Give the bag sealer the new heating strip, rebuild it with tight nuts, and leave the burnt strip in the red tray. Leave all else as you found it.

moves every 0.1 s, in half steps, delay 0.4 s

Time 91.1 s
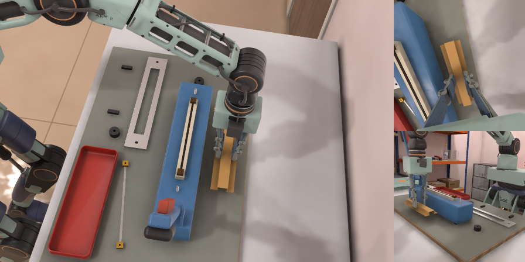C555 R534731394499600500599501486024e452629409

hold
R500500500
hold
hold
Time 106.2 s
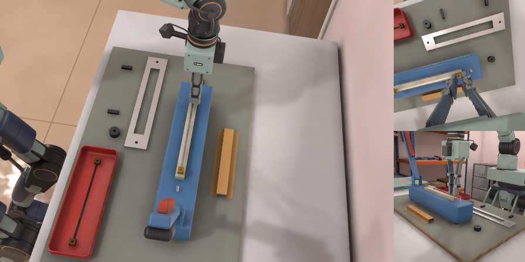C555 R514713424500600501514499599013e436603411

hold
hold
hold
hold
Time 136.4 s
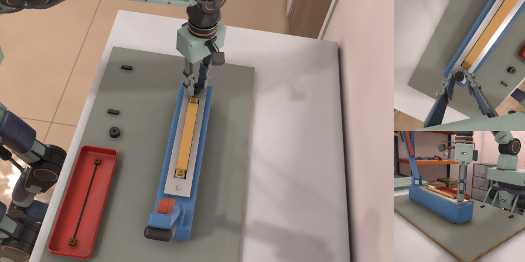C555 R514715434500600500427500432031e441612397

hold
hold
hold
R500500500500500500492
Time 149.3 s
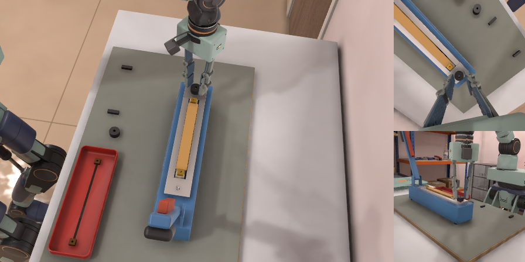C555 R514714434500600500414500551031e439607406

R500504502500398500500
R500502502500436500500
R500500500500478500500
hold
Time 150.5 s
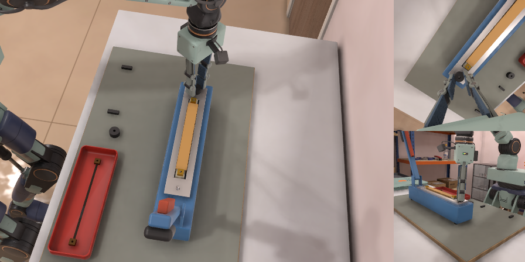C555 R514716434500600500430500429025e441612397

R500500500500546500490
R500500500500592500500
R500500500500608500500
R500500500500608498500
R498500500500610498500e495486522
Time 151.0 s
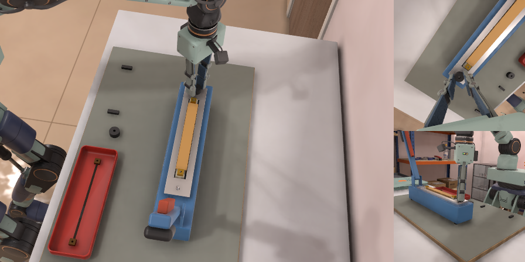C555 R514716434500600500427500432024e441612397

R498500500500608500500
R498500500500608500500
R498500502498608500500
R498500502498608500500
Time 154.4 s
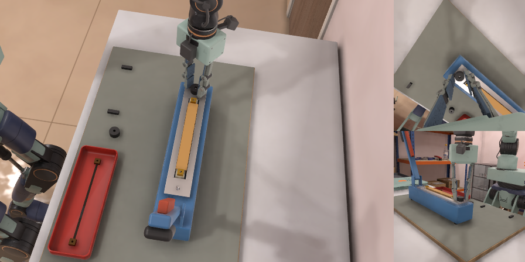C555 R514715433500600500580500440031e435605433

R500496500500388500500
R500498500500390500500
R500500500502388500500
R500500500502390500500e504504462
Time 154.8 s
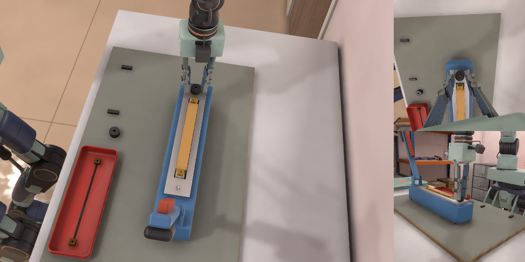C555 R514714433500600500598500520030e436604426

R500500500500390500500
R500500500500390500500
R500500502500388500500
R500500500500388500500
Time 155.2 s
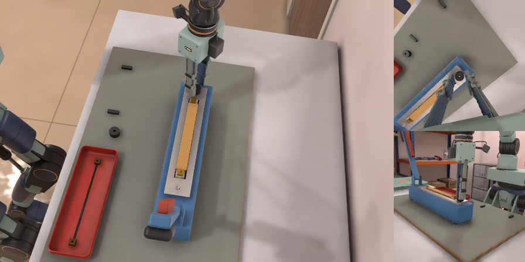C555 R514714434500600500551500586031e436604420

R500500500500390500500
R500500500500392502500
R500502500500390502500
R502504500500388500500
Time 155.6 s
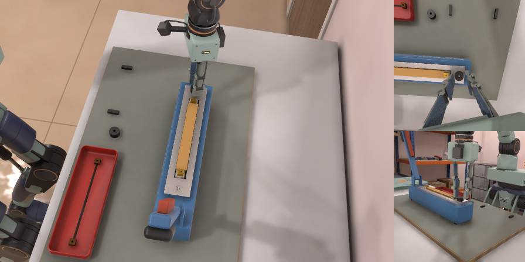C555 R514714434500600500470500595030e437605413

R500504500500390500500e508514464
R500504500500388500500
R502504498500390500500
R500504500500390500500
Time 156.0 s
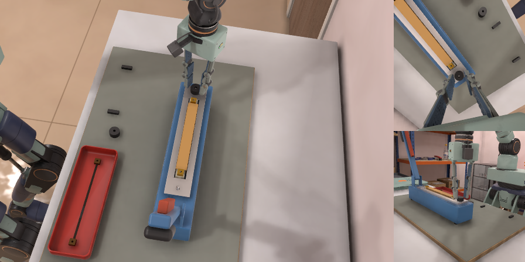C555 R514714434500600500409500542031e439607407

R500504500500398500500
R500504500500438500500
R500502500500478500500
hold
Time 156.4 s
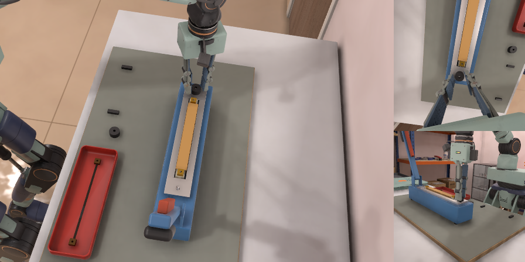C555 R514715434500600500408500461030e440610400

R500500500500500500486
hold
hold
hold
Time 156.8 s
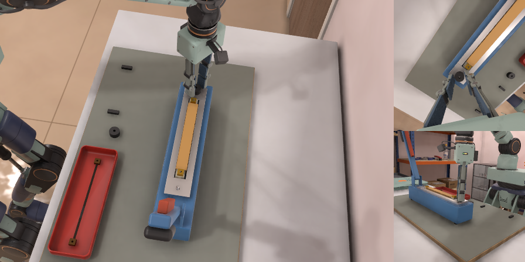C555 R514716434500600500430500429031e441612397

hold
R500500500500502500492
hold
hold
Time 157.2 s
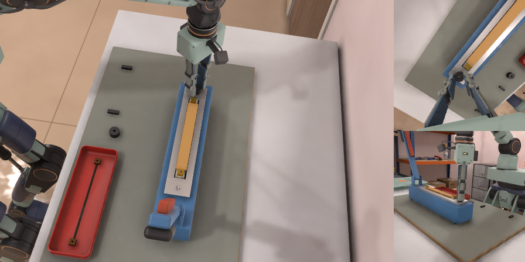C555 R514716434500600500430500429023e441612397

R500500500500544500500
R500500500502590500500
R500500500500608500500
R498500500500608500500
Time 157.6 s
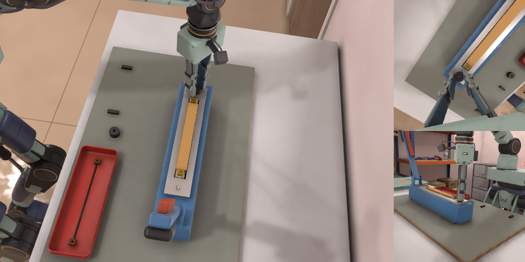C555 R514716434500600500429500429023e441612397

R498500500500608500500
R498500502500608500500
R498500502500608500500e495492524
R498500502500608500500
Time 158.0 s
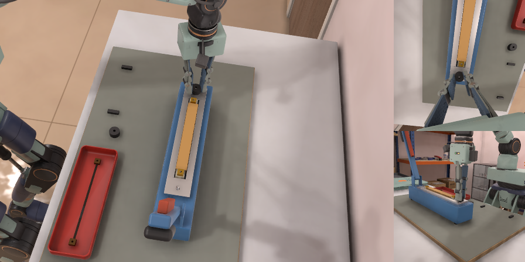C555 R514716434500600500401500485023e440610401

R498500502500610500500
R498500502500608500500
R498500502500608500500
R498500502500606502500
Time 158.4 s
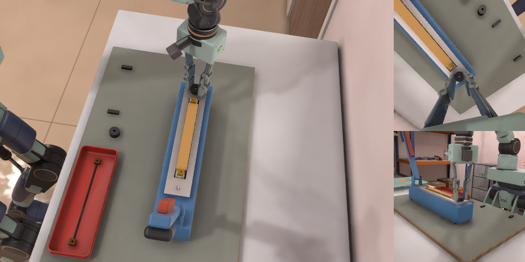C555 R514716434500600500422500562023e439607407

R500500502500608502500
R500500502500610500500
R498502502498608500500
R500502502498608500500
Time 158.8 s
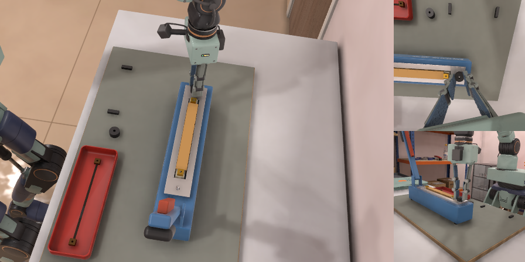C555 R514716434500600500491500600023e438605413

R500502500500608502500
R500502500500608502500
R500502500498608500500
R500502500498610500500
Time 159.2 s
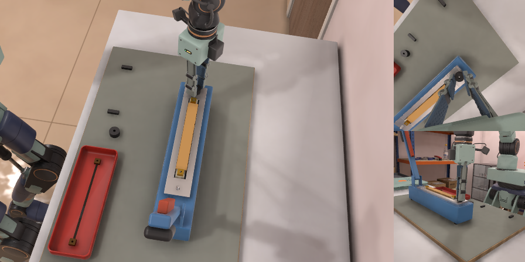C555 R514716434500600500567499574023e437604420

R500502500500606502500e499502524
R500502500500608502500
R498502500500610502500
R498502500498602502500
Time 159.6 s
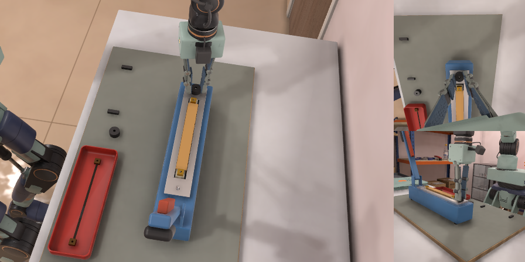C555 R514715433500600500600500502023e436604427

R498502500498572502500
R498502500500542502510
R498502500500518502508
hold
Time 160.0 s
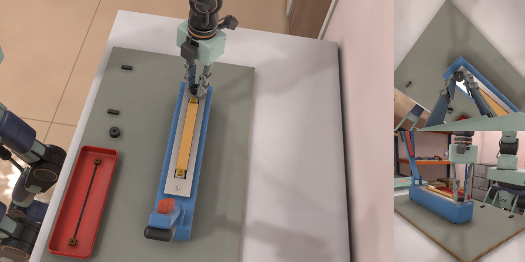C555 R514715433501600500570500429023e435605432

hold
hold
hold
R500482500
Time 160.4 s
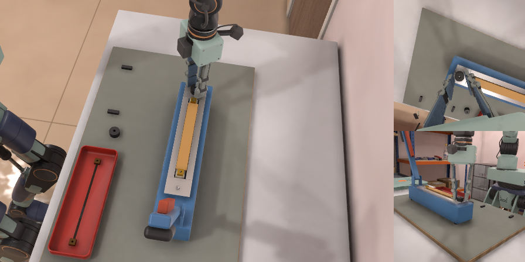C555 R514716433500600500547500412031e435606436

R498468498500498500505
R484470493500494500500
R469484486500484500500
R455496481500458498500
R443506477500432500500
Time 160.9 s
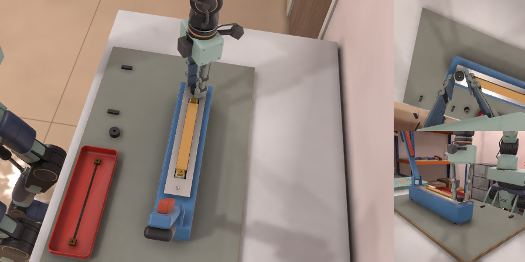C555 R514714433500600500547500412031e435605436

R437514474500410500500
R437518472500394500500
R437520472500388500500e473472450
R437520474500388502500
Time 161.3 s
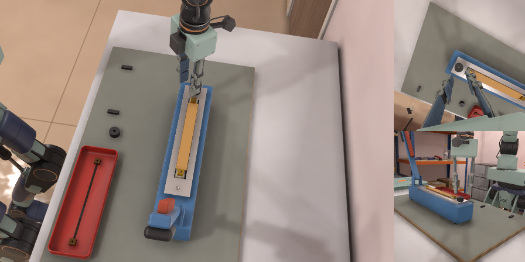C555 R508710431501600500561500421036e429599433

R437522474500388502500
R439522474500390500500
R439526474500388500500
R441526475500390502500
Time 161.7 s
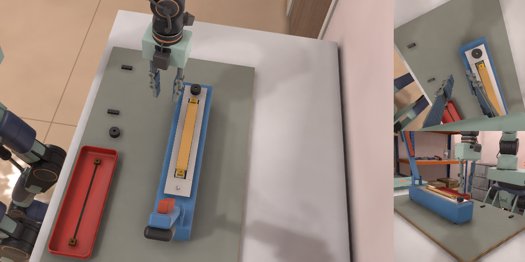C555 R495714425501600500599499483036e423592424

R445526477500396502500
R449526479500410502500
R451528479500428502500
R459528482500448500500
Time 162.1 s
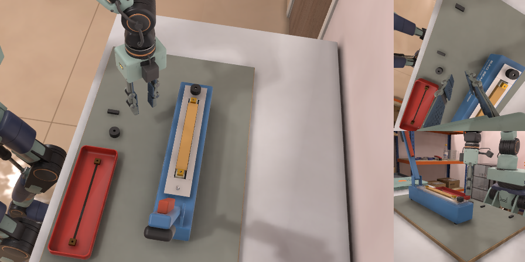C555 R481719419501600500578499563036e417587416

R471526488500472500500
R480522493500488502500
R492512498
R498504498500500500500
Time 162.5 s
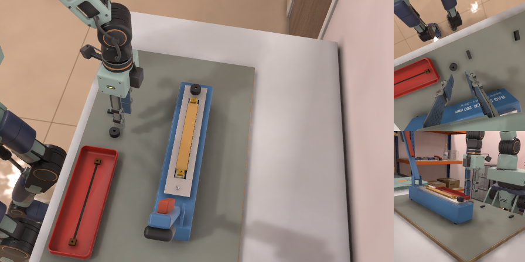C555 R469725415500600500520500598036e414586409

R500500500
hold
hold
hold
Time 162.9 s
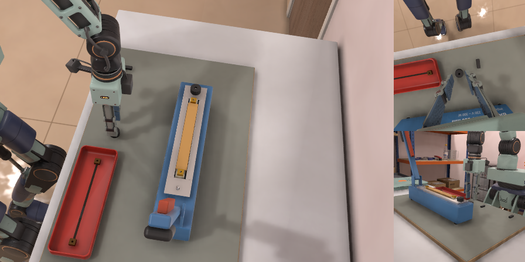C555 R465730413500600500506500600036e415586407

hold
R500516500
R498530500
R498532500
R500522500
R500512500
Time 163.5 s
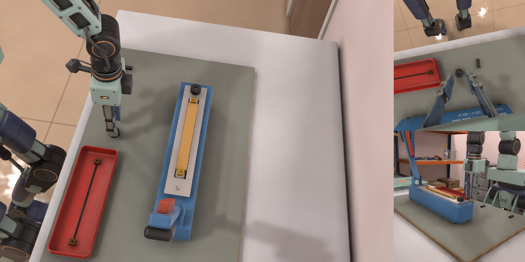C555 R465730413500600500507500600036e415586407

hold
hold
R500500500500500500482
hold
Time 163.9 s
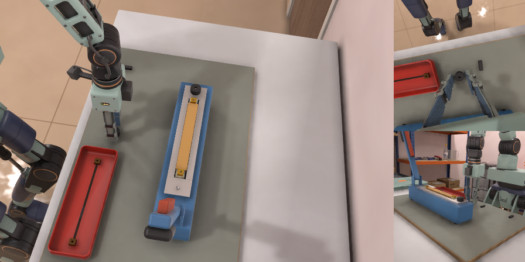C555 R464736413500600500507500600036e420589407

hold
hold
hold
hold
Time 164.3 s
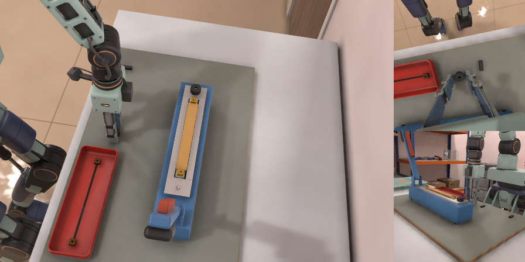C555 R465736413500600500507500600033e420590407

R500500500500500500492
hold
hold
hold
hold
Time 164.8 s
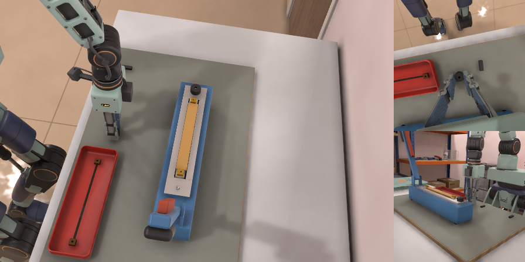C555 R465736413500600500507500600024e420590407

R500484500
R504468496500496500500
R515458479500482500500
R528458462500462500500
R539460452500432500500
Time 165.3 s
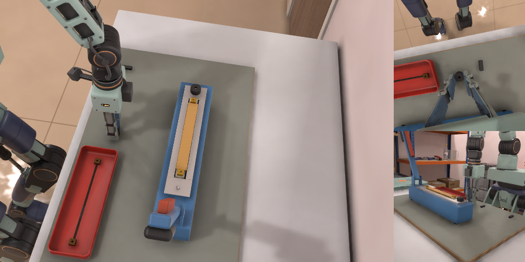C555 R465736413500600500507500600024e420590407

R541466448500408502500
R541470448500394502500e495512440
R541470446500388500500
R541470444500386500500
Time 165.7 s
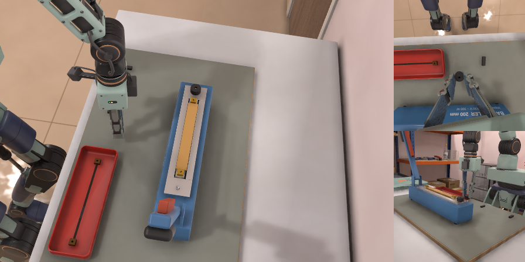C555 R469727407500600500485500599024e415587404

R543472446500386500500
R543474446500388500500
R543474446500386500500
R543474444500386500500
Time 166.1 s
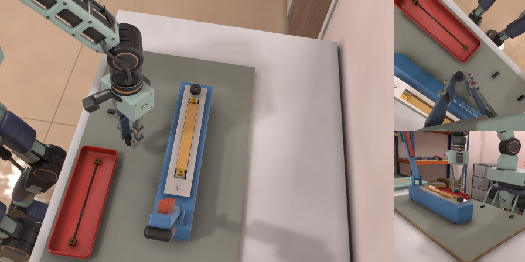C555 R478720396500600500419500558024e414589392

R543478446500390500500
R541480448500396500500
R539482452500408500500
R539484452500426498500e509540456
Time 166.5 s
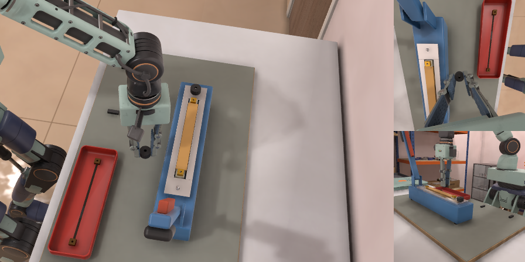C555 R487714384499600500403499477024e414594380

R535490454500448500500e512538465
R526500467500472500500
R517508481500488498500
R509508490
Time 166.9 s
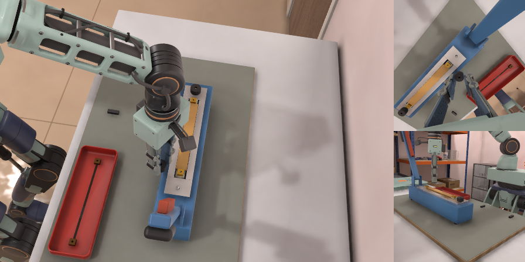C555 R496709373500600500443499418024e415602369

hold
hold
hold
hold
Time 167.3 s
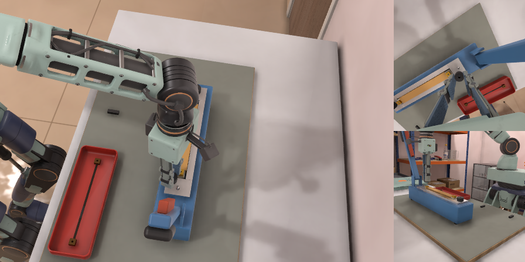C555 R501710366500600500460500408024e418609364

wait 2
R512504493
R525510489
R519514491
R506512496
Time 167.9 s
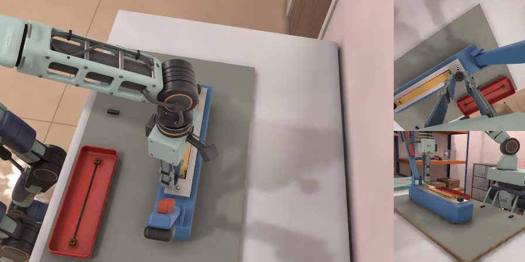C555 R501710366500600500460500409024e418609364

R500512500500500500500
R500514500
R500508500
hold
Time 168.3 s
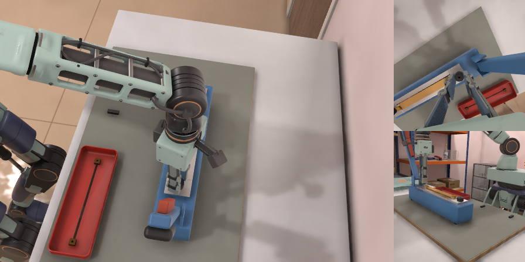C555 R504712364500600500460500409024e421612363

hold
R500500500
hold
hold
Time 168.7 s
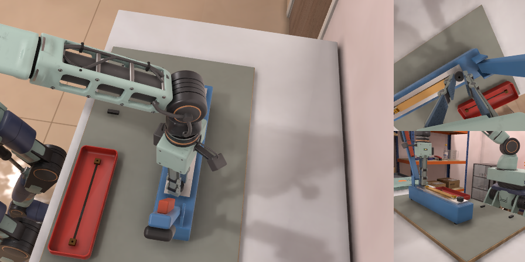C555 R504714364500600500460500409024e422613363

R500506500
R500510500500506500500
R500508500500544500500
R500506500500586500500
R500506500500604500500
R500506500500608500500
R500506500500610500500
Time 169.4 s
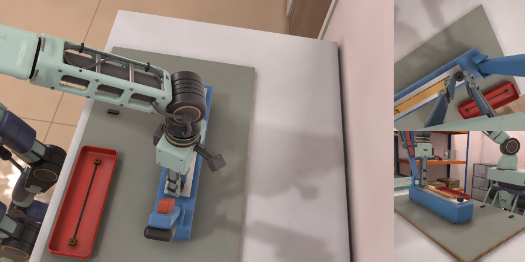C555 R504715364500600500458500409024e422613363

R500506500500608500500
R502508500498608502500
R502508500500610502500
R500508500500610500500
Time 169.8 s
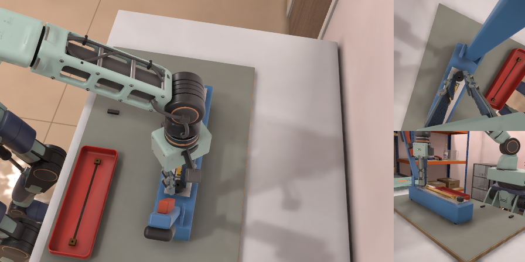C555 R504715364500600501409500459024e423610368

R500508500500608500500e509492523
R502508500500608500504e511496523
R502508500500610502500e510496527
R502508500500610502500e512496529
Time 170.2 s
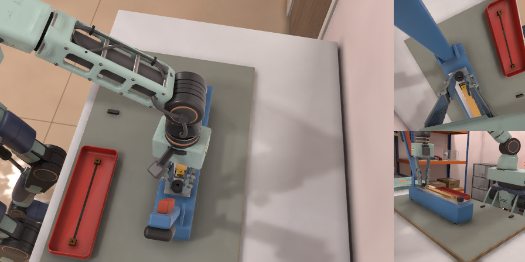C555 R504715364500600500408500538024e426607375

R500508500498608500500e512494529
R500508500498608500500
R500508500500610500500
R500508498500610502500
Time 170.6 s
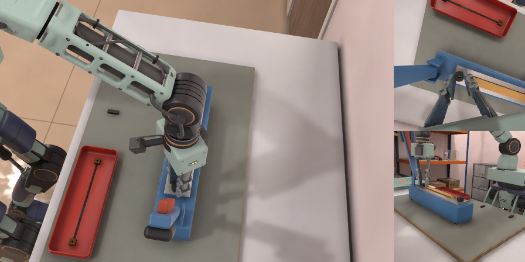C555 R505715364500600501464500593024e427605380

R500508500500610502500
R500508500500610500500
R500506500500610500500
R500506500500608502500
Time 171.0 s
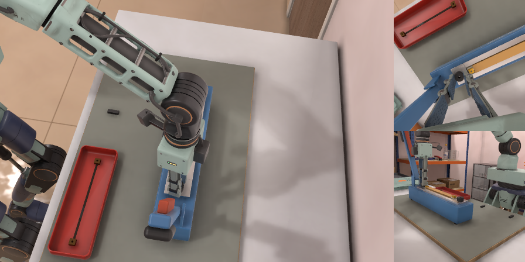C555 R505715364501600500542500591024e429603386

R500506500500608502500
R500508500500610502500
R498508500500610502500
R498508500500608502500
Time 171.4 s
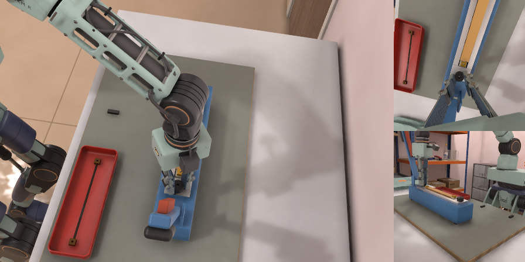C555 R505715364500600500595500531023e432603392

R500508500500602502500
R500508500500576502500
R500508500500544502510
R500508500500520502508
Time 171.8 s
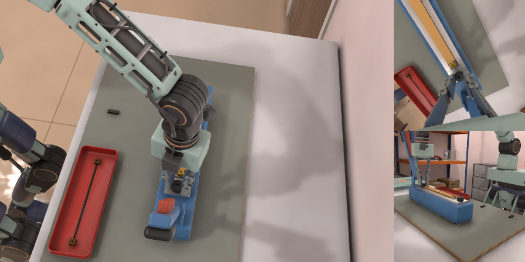C555 R504715364501600500588500453023e434604398

hold
hold
hold
R500500500
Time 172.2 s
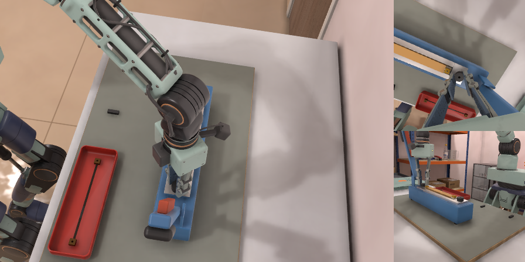C555 R504715364501600500550500413025e436604403

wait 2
R500498500500454500500
R500496500500408500500e486492471
R500494498500390498500
R500494500500390498500
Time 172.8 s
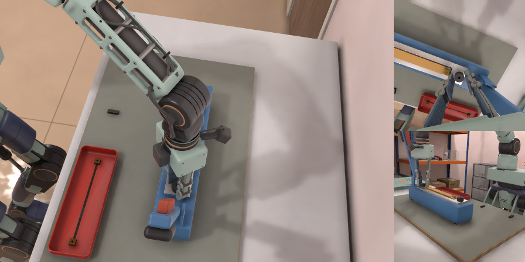C555 R504716364500600500547500412031e436605403

R500496500500390500500
R500496500500390500500
R500496500500392500500
R500496500500390500500
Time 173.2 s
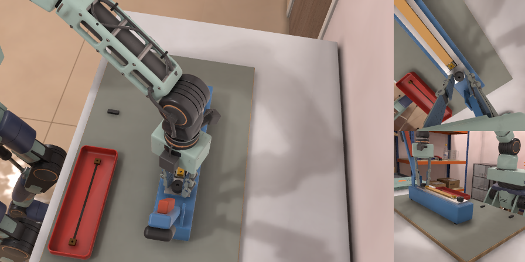C555 R504715364500600500591500459031e434604398

R500498500500390500500
R500498500502390500500
R500498500502392500500
R500500500500390500500
